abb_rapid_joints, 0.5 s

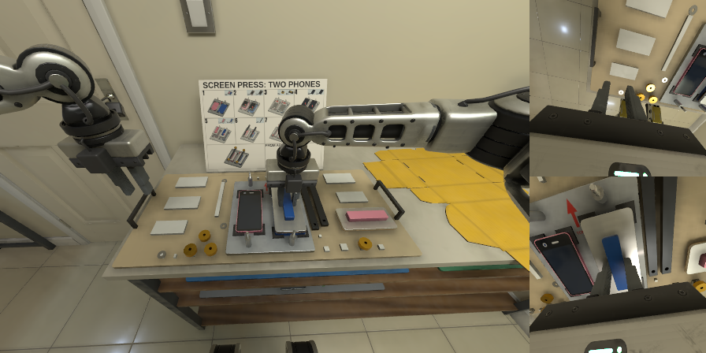R joints 95 27 -99 101 -87 82 -107, 425 -71 876, 0 0 -100, 0 -100 0, 24. L joints 115 60 -105 115 -76 91 -127, 390 254 969, 0 0 -100, 1 -100 0, 28. Torso joints 349. Base. Camera 124 -3 1230, 75 -2 -66, -3 -100 0
T_ROB_R: MoveAbsJ [94.9,26.8,-99.4,100.6,-87.1,82.1,-106.9], vmax, fine, tool0;
T_ROB_R: g_MoveTo 23.7;
T_ROB_L: MoveAbsJ [115.1,60.4,-105.3,114.7,-76.1,91.0,-126.7], vmax, fine, tool0;
T_ROB_L: g_MoveTo 27.6;
Set_torso [349.4];
Set_base [0.0,0.0,0.0];

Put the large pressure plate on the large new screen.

T_ROB_R: MoveAbsJ [94.3,26.5,-99.7,100.4,-87.6,81.6,-106.9], vmax, fine, tool0;
T_ROB_R: g_MoveTo 19.3;
Set_base [-0.1,0.0,0.0];
